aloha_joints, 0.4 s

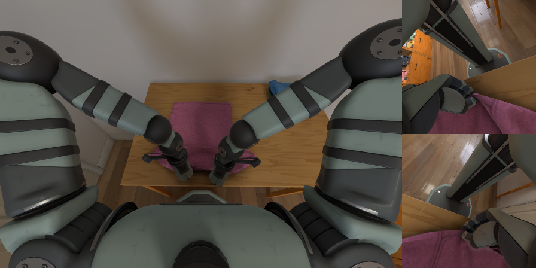R joints 129 13 53 143 32 -12 -120, 243 -81 24, 33 -18 -93, -81 46 -37, 0, tips 14 37 102, 18 48 105, 4 47 104, -11 44 102. L joints 125 17 55 140 37 -13 -122, 259 81 23, 32 18 -93, 79 49 37, 0, tips 14 -38 102, 18 -49 105, 3 -48 104, -11 -45 102. Torso joints 646. Base. Head 0 60. Camera 120 0 562, 50 0 -87, 0 -100 0
[2.184, 0.296, 0.962, 2.447, 0.648, -0.232, -2.125, 0.00, 0.014, -0.038, 0.102, 0.018, -0.049, 0.105, 0.003, -0.048, 0.104, -0.011, -0.045, 0.102, 2.247, 0.232, 0.919, 2.492, 0.559, -0.214, -2.093, 0.00, 0.014, 0.037, 0.102, 0.018, 0.048, 0.105, 0.004, 0.047, 0.104, -0.011, 0.044, 0.102, 0.646, 0.000, 0.000, 0.000, 0.001, 1.049]

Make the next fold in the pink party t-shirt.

[2.188, 0.296, 0.966, 2.455, 0.647, -0.232, -2.117, 0.31, 0.012, -0.020, 0.104, 0.018, -0.058, 0.105, 0.003, -0.058, 0.105, -0.011, -0.058, 0.102, 2.252, 0.232, 0.923, 2.500, 0.558, -0.214, -2.085, 0.31, 0.012, 0.020, 0.104, 0.017, 0.058, 0.105, 0.004, 0.058, 0.105, -0.011, 0.059, 0.102, 0.646, 0.000, 0.000, 0.000, 0.001, 1.049]
